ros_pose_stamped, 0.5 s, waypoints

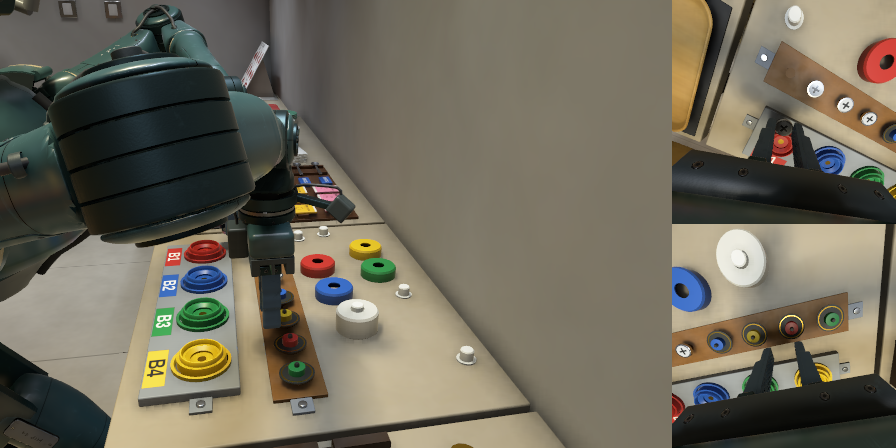R 372 -111 54, 0 0 -100, 0 -100 0, 30. L 333 170 58, 0 0 -100, 26 -97 0, 23. Base. Camera 323 -681 391, 21 91 -37, 98 -21 2
right_pose: {position: {x: 0.3720, y: -0.1105, z: 0.0544}, orientation: {x: -1.000, y: 0.001, z: -0.001, w: 0.000}}
right_gripper: {position: 0.0301}
left_pose: {position: {x: 0.3325, y: 0.1700, z: 0.0578}, orientation: {x: -0.991, y: -0.130, z: 0.001, w: 0.001}}
left_gripper: {position: 0.0230}
base: {forward: 0.0000, left: 0.0000, turn_left: 0.000}

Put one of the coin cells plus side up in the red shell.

right_pose: {position: {x: 0.3940, y: -0.1276, z: 0.0500}, orientation: {x: -1.000, y: 0.001, z: 0.003, w: -0.001}}
left_pose: {position: {x: 0.2909, y: 0.1547, z: 0.0548}, orientation: {x: -1.000, y: -0.001, z: 0.001, w: 0.003}}
left_gripper: {position: 0.0172}
